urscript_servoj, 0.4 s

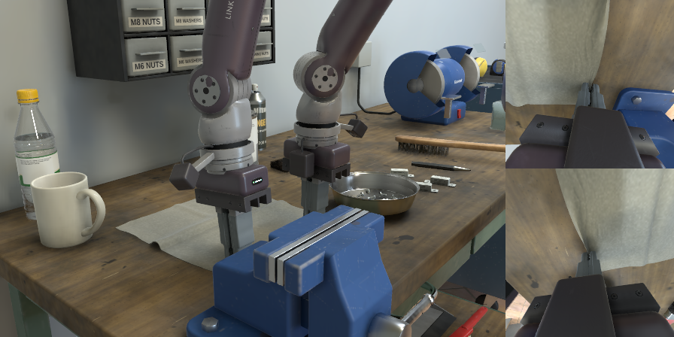R joints -48 65 17 65 -2 32 -38, 387 171 13, 2 0 -100, 100 -3 2, 3. L joints 24 47 35 84 -7 20 -109, 385 348 15, -10 0 -99, -99 3 10, 7. Torso joints 869. Camera -42 782 319, 65 -71 -29, -74 -67 -2
servoj([-0.8424, 1.1386, 0.2992, 1.1304, -0.0390, 0.5604, -0.6656]) # right
rq_move(247) # right
servoj([0.4272, 0.8176, 0.6050, 1.4587, -0.1224, 0.3572, -1.9095]) # left
rq_move(236) # left
set_torso([0.869])

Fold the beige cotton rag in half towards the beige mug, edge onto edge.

servoj([-0.8371, 1.1225, 0.2970, 1.1393, -0.0283, 0.5759, -0.6798]) # right
rq_move(255) # right
servoj([0.4303, 0.7921, 0.6077, 1.4793, -0.1040, 0.3445, -1.9320]) # left
rq_move(245) # left
